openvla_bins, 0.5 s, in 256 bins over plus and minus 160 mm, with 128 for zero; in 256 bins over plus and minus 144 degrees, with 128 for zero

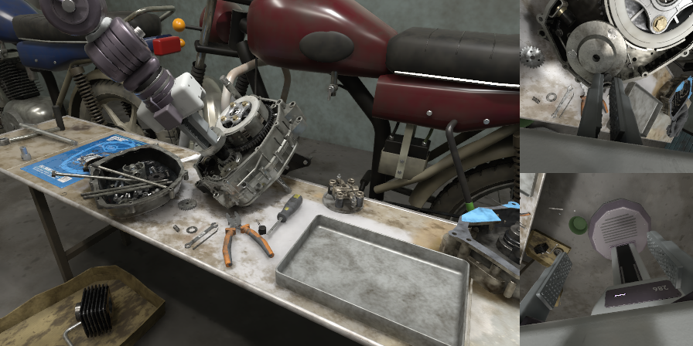R 9 -93 -11, 0 88 47, 29 45 -85, 104. L -91 -54 646, 54 58 61, 84 -35 -41, 10. Camera 406, 0 -88 -47

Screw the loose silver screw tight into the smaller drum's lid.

128 128 128 128 128 128 255 133 124 128 100 98 97 33
